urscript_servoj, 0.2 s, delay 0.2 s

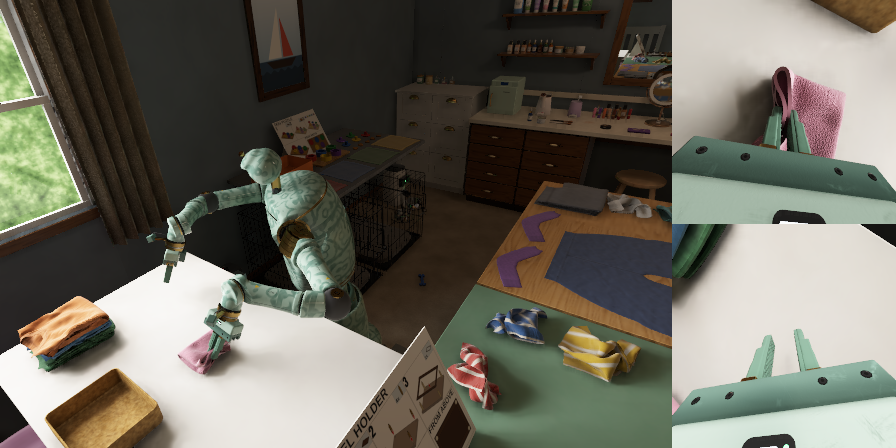R joints 111 -4 -80 76 100 -107 113, 616 107 66, 41 12 -90, 1 -99 -13, 29. L joints 138 108 -110 131 92 -94 95, 454 502 29, 49 22 -84, 62 -76 16, 9. Torso joints 136. Base. Camera 258 1425 920, -19 -85 -49, -97 25 -6
servoj([1.9288, -0.0669, -1.3896, 1.3203, 1.7417, -1.8623, 1.9709]) # right
rq_move(189) # right
servoj([2.4048, 1.8916, -1.9216, 2.2941, 1.6013, -1.6432, 1.6547]) # left
rq_move(234) # left
set_torso([0.136])
set_base([0.000, 0.000, 0.0000])

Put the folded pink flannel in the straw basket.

servoj([1.9303, -0.0667, -1.3890, 1.3204, 1.7431, -1.8633, 1.9713]) # right
servoj([2.4614, 1.8832, -1.8643, 2.2831, 1.7037, -1.7023, 1.6633]) # left
rq_move(242) # left
set_base([0.000, 0.000, -0.0001])
